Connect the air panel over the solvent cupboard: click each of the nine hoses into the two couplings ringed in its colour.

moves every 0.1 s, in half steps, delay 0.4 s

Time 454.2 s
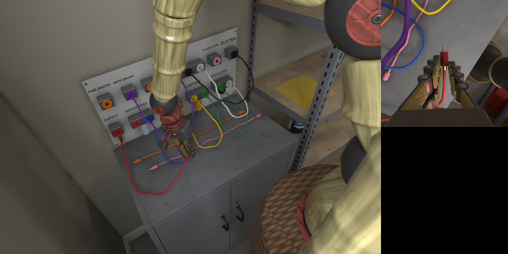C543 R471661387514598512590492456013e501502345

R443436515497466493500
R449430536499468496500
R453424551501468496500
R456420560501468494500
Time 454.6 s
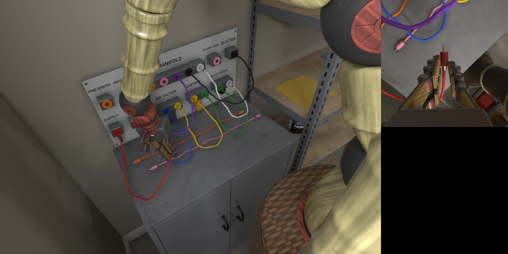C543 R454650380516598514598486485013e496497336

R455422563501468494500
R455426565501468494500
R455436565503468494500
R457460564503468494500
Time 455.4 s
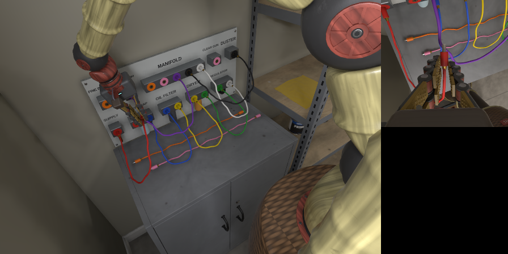C543 R434622401516596521593478529013e496495338

R494594513502494500500
R499604508502496500500
R498600510502496502500
R493586515
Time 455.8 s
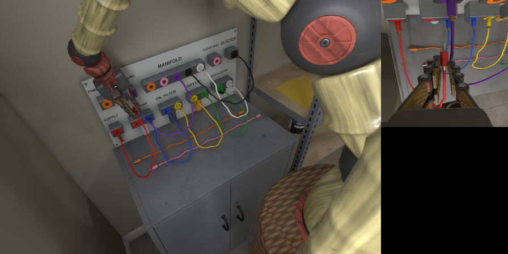C543 R426627413515596525586475545013e488505345

R490570521
R488550524
R488532524500498500500
R490512521
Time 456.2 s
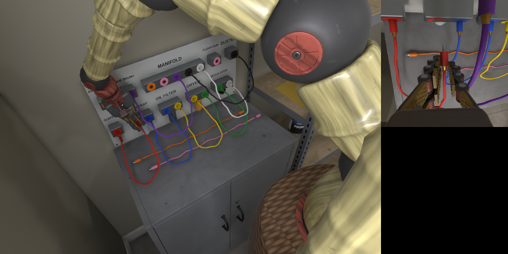C543 R424646415515595526584474548013e483515349

R496502513
R499496506
hold
hold
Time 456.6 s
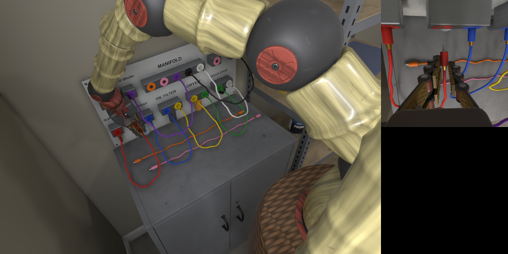C543 R421659421514595526584474548013e479525354

hold
hold
R499496506
R496496512502500502500
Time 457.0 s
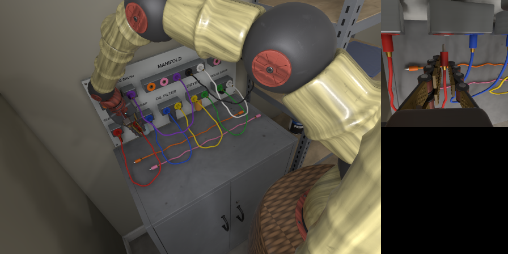C543 R420659423514595527583474549013e478527355

R493496515
R493496517
R493496517
R491496517502498502500
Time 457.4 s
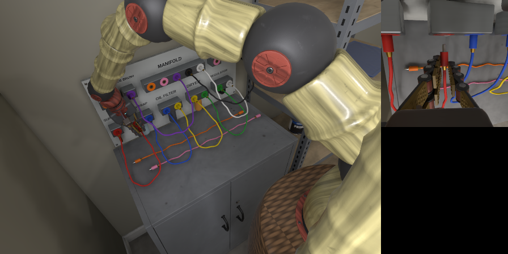C543 R420659423514595527583474549013e478528355

R489492518504498503500
R486488526505500505500
R481486531507500505500
R478486533509498506500
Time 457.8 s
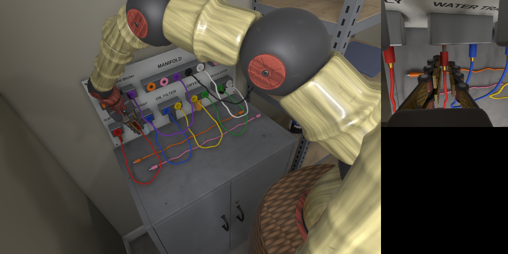C543 R418660427514595527584474549013e478531357

R476486537
R475484538509498508500
R476482537
R481482531
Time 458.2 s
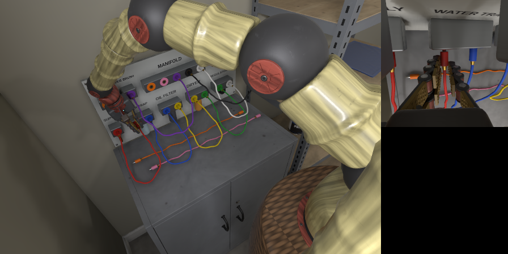C543 R417659428514595527584474548013e477534358

R491486515507498507500
R500488502503498505500
R505490495502498502500
R508492489
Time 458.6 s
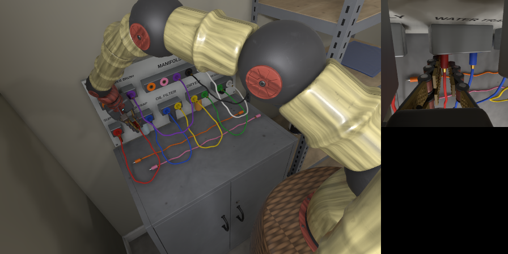C543 R416660430514595527584474548013e476536359

R510492488500500500500
hold
hold
R507494495500500500510
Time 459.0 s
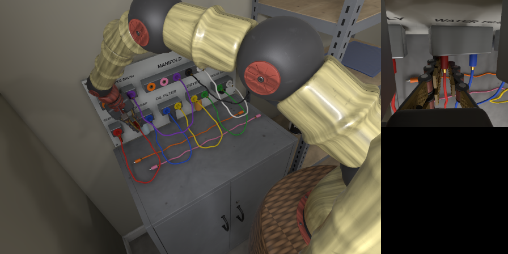C543 R416660430513595528583475549013e477533358

R502496500
R502496500
hold
hold
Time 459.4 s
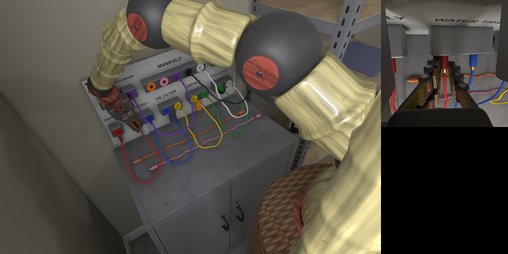C543 R416660430513595528583475549013e478532358

hold
R504492499
R505484495
R508470489
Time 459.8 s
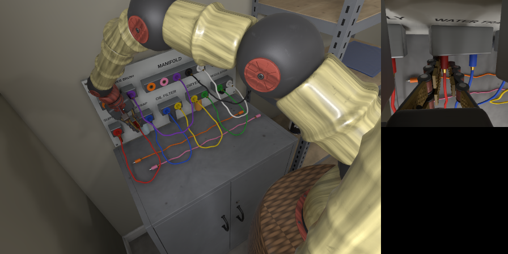C543 R416660430513595528583475549015e477533358

R511456482
R506436479
R498422475
R490408474
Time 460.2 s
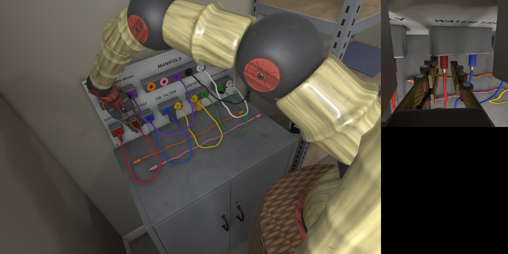C543 R416658430513595528583475549023e478531358

R488400472
R489394470500502500500
R492400472
R505426485500502500500
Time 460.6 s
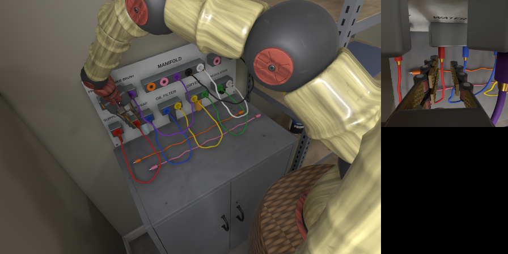C543 R416645426512595528583475549023e481520353

R518456499498506500500
R541468511498512502500
R558464520497516504500
R579464523497520504500
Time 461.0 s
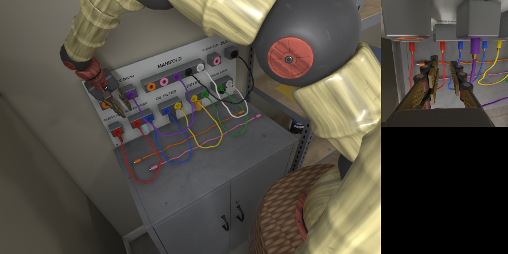C543 R413625420512595528584475549023e484509347

R595470528497524504500
R603482529497524504500
R606494532496526501500
R606500534496526501500
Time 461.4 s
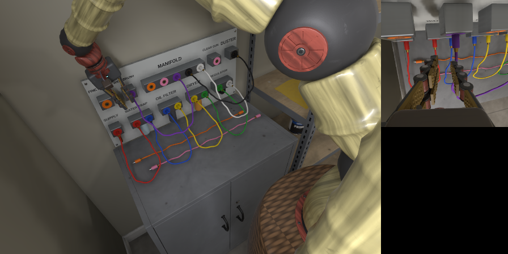C543 R422618423513596526588477541023e492503348

R606500534497524504500
R608500532499524504500
R609498530499524504500
R608498532497524504500
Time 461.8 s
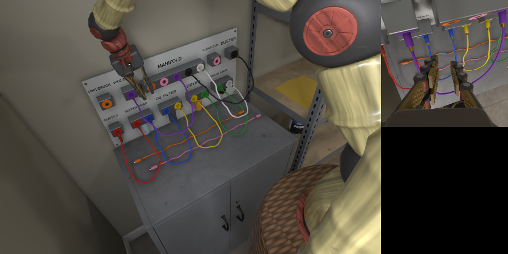C543 R443615429515597521595480525023e502497352

R608500532497524504500
R606500534499526504500
R606498534499526504500
R608498532499524504500
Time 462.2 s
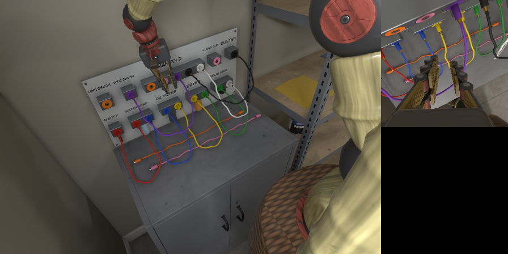C543 R465616437514598517598484508023e514493355

R608500532499524504500
R608502532500524502500
R606504534500526502500
R606504534501526504500
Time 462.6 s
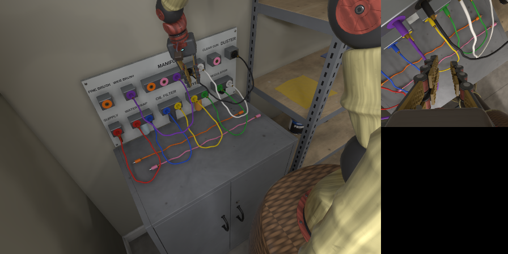C543 R488617444514598513599488490023e525491359

R606506532501524504500
R606508532501524504500
R606508534501524504500
R606510534501524504500
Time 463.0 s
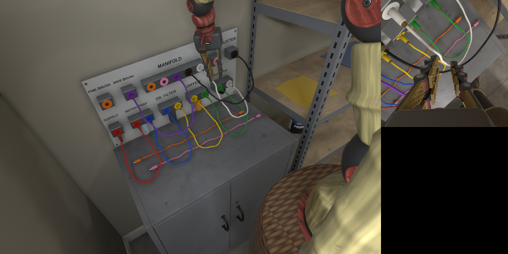C543 R507618451513599510596490475023e532491362

R604510533502524502500
R600514531502526502500
R593524528503526505500
R573542522503524505500
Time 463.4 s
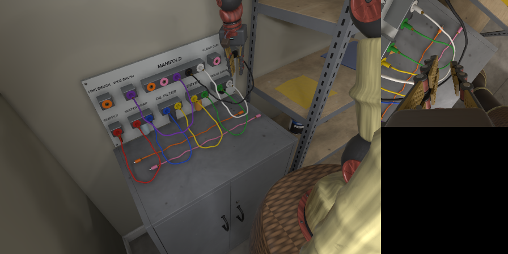C543 R532620459510599508589494456023e545493368

R552562515504524503500
R531584507504524503500
R514598502504524503500
R506606499504524503500
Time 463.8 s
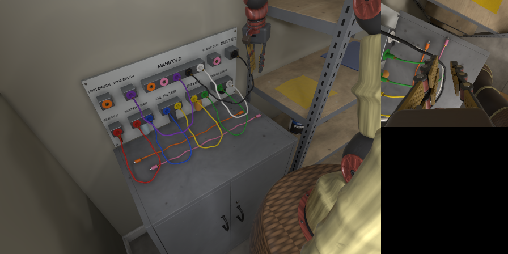C543 R553625466508599507580498440023e554498374

R502606498504524503500
R502606498506524503500
R503606496506524503500
R504600499506520503500
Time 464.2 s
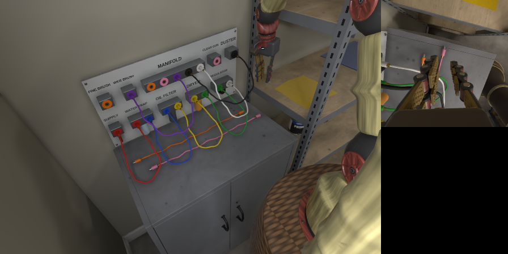C543 R560644468507600507568500426023e557509383

R502594500504514503500
R500578502504508501500
R500562502502504500500
R500540500
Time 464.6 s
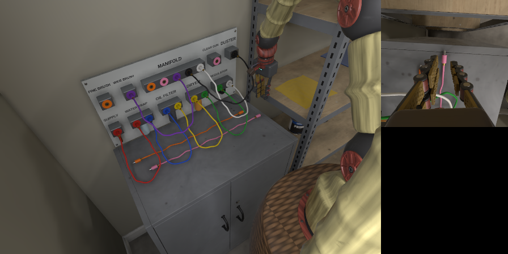C543 R561667469506600508553504416023e558523391

R500522498
R498506498
hold
hold
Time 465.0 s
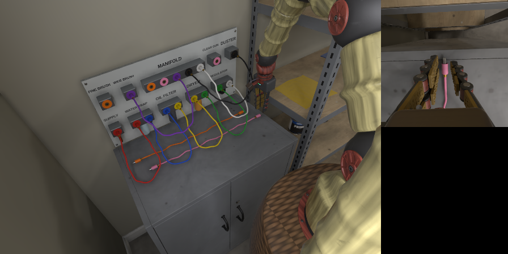C543 R562682469505600508549505413023e558532395

hold
hold
hold
R497496495
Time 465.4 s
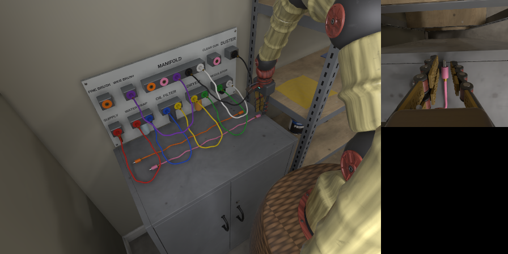C543 R562685470505599509549505413023e558535396

hold
R497496495
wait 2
R489498492
R478502486502502500500
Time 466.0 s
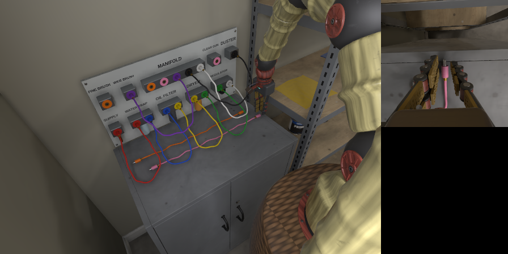C543 R561686469505599509549505413023e558535396

R467506480
R463510480500502500500
R472516485
R487522492
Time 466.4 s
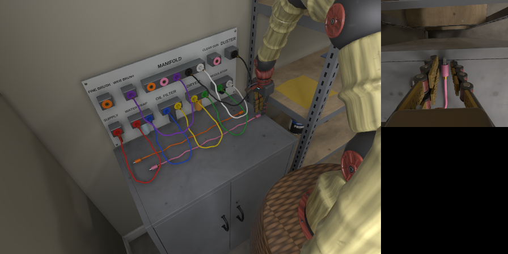C543 R559686468505599509548505413023e557535396

R496520497
R500512498
R501504496
R501504496502500500477
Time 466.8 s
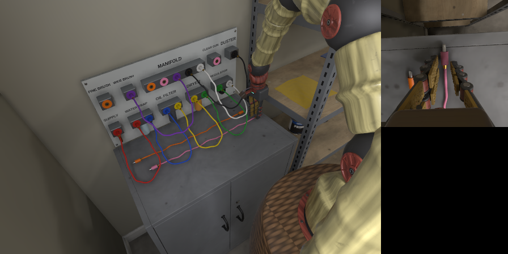C543 R554690466505599509547505412023e554537396

hold
hold
hold
hold
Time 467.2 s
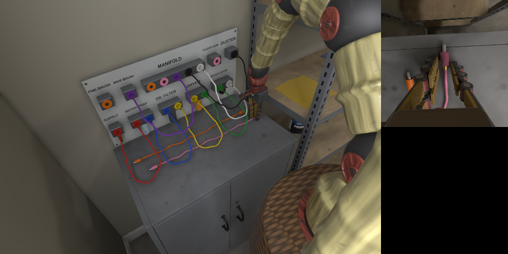C543 R554691466505599509547505412023e554538396

hold
hold
hold
hold
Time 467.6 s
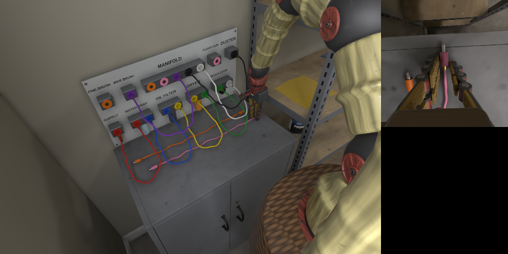C543 R554691466505600509547505412014e554538397

hold
R498502498
hold
hold
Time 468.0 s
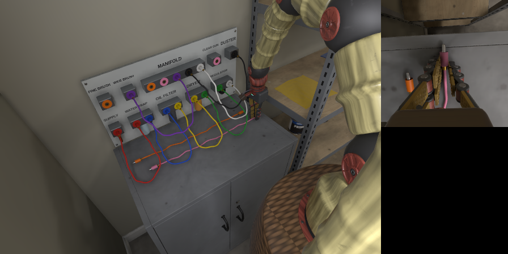C543 R554692466505599509547505412013e554538397

hold
R498500498
R498496498
R501486492
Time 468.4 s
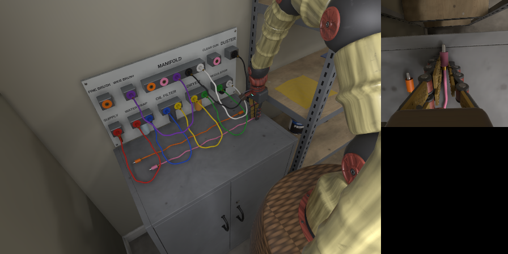C543 R554692466505599509547505412012e554538396

R507476483
R518468466
R526464452
R535462437
R538458427498496500500
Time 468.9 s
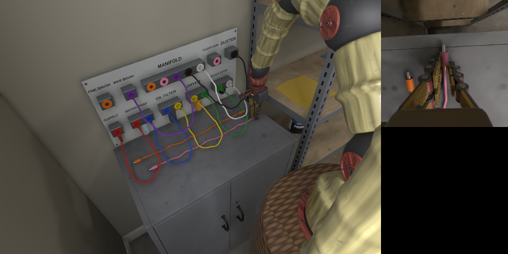C543 R554691465505599509547506412012e554537396

R536450427498490500500
R533438435498484498500
R525422449498478498500
R519408461496472499500
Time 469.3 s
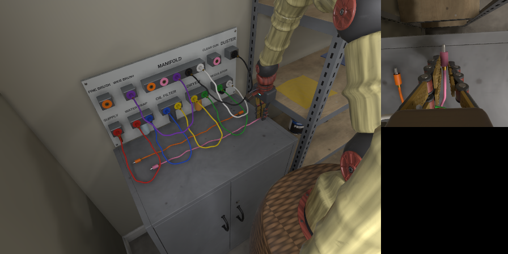C543 R561683453505599510548506413012e558524389

R513394470496468499500
R509388473496464499500
R506384477498462500500
R508384477498462500500
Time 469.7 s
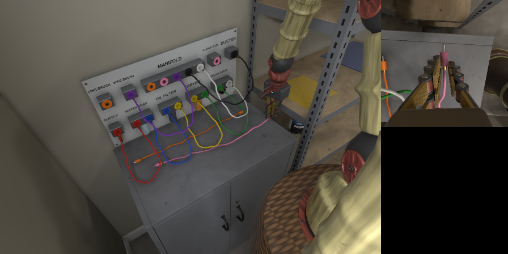C543 R567667441504599510561506421012e562509378

R508384477498464500500
R508384477496464499500
R508386477496462497500
R506386479498462498500
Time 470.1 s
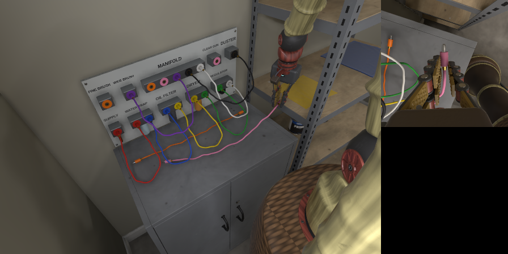C543 R569647437502599511578505437012e563496368

R504388478498464500500
R501392482498464500500
R491410494498464500500
R476434508498464498500
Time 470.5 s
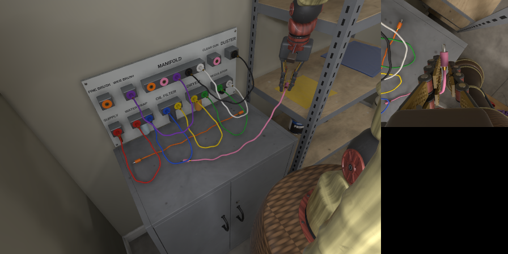C543 R571621431501599510593503463012e563480348

R459466528498466498500
R444490543498468500500
R430514555498470500500
R422526564500472500500
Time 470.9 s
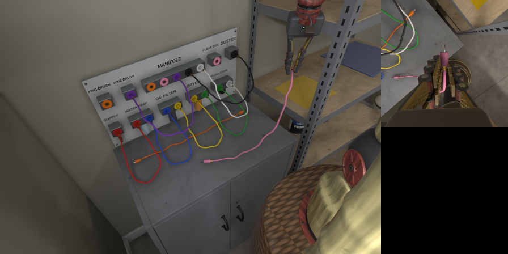C543 R569603430499600510599502488012e562474338

R418532563502472500500
R418532563504472501500
R418532563504472501500
R418532563502472500500
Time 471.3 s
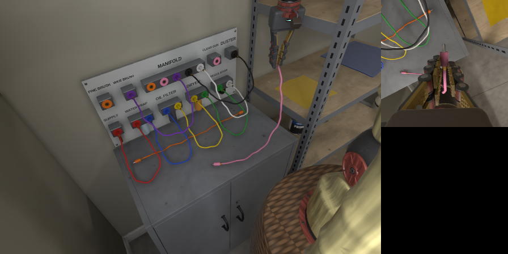C543 R555605442498600507599501510012e558478348

R418532565502472500500
R422532568502474502500
R430528565502478502500
R439524561502482500500
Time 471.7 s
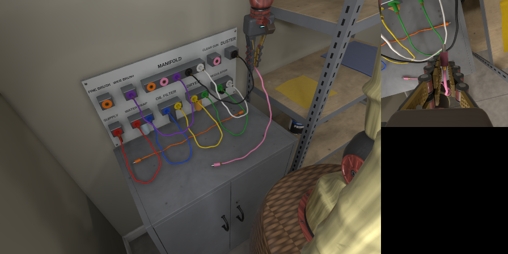C543 R538613456497600507595500530012e551487362

R451516551504488501500
R465510539504492503500
R480502525502496502500
R491498517
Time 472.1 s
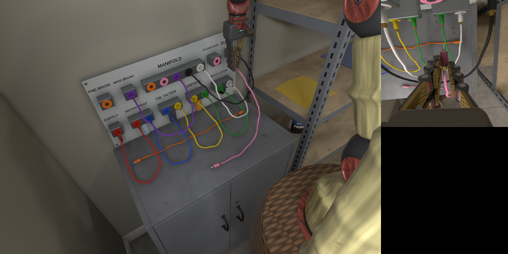C543 R523620470496600506589500546012e543499375

hold
hold
hold
R500496498
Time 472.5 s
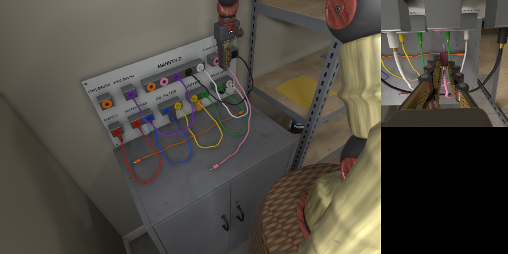C543 R517622477496600507587501549012e541504380

hold
hold
R502498498
hold
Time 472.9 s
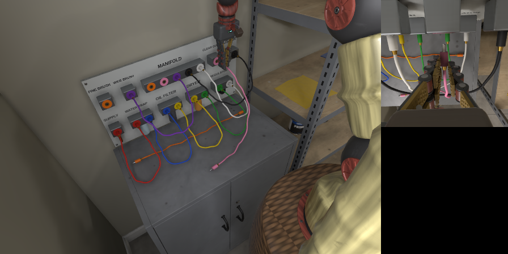C543 R517622477495600507587501549012e541504380

hold
hold
R499496504502500500500
R494496509502498500500
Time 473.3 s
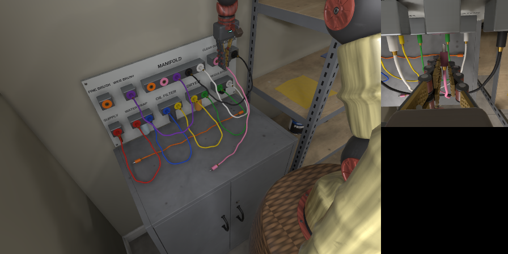C543 R517622477495600507587501549012e541504380

R491496515502498500500
R489496518
R489496518
R491494519502500500500
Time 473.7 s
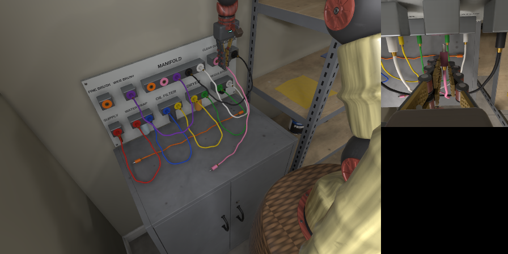C543 R517622479495600508587500550012e540505381

R491494519504500503500
R490488525508500503500
R489488529508500503500
R486486534510500504500
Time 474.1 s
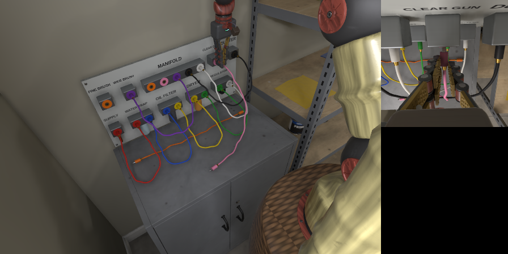C543 R515622482495600508587500550012e539507383

R484484538
R484484536512502504500
hold
hold
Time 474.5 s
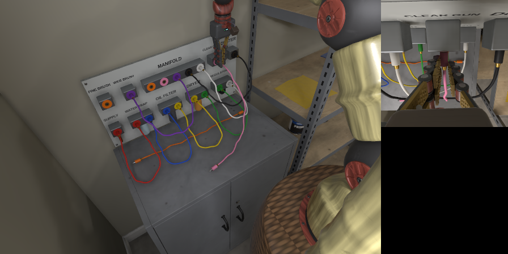C543 R514622484495600508586501551012e538512386

R493488519508500503500
R499492506506500501500
R502494498504500501500
R506496491502500500500
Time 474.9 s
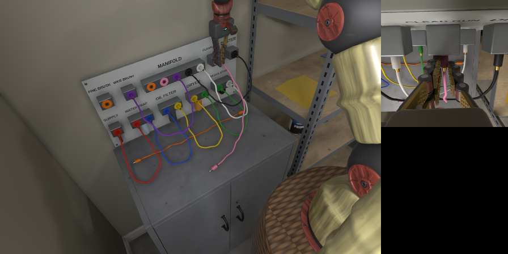C543 R513622485495600508586500550012e538513387

R506496491
hold
hold
R503496494500500500511
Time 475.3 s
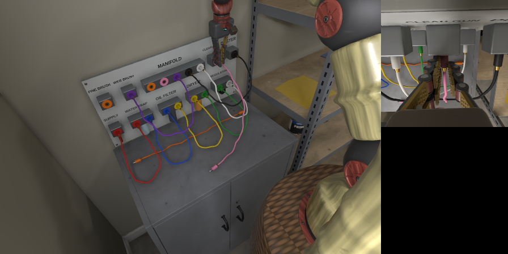C543 R513622485495600508586500550012e538510385

R500496498
hold
hold
hold
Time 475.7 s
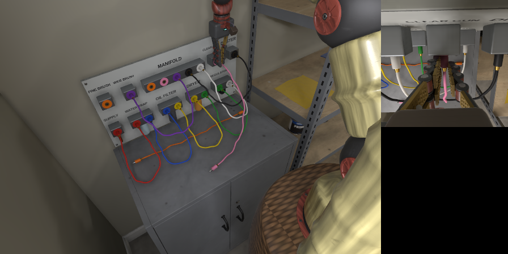C543 R513622485495600509586500550012e539509384

hold
R503490496
R505482495
R508470489
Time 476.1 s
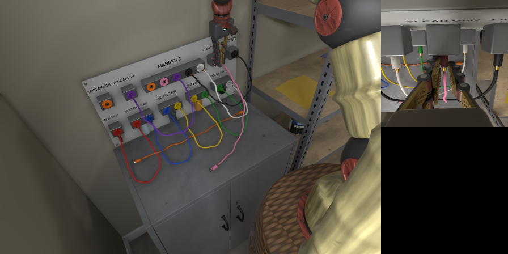C543 R513622485495600508586500550022e538510384

R509462481
R504470476500496500500
R499484471500490500500
R491494458500482500500
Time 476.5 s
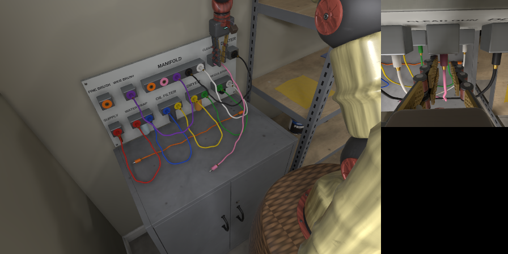C543 R514619484495600509586500550023e539508383

R485494443500476500500
R482492424498468502500
R482494412498462502500
R481498410498462502500
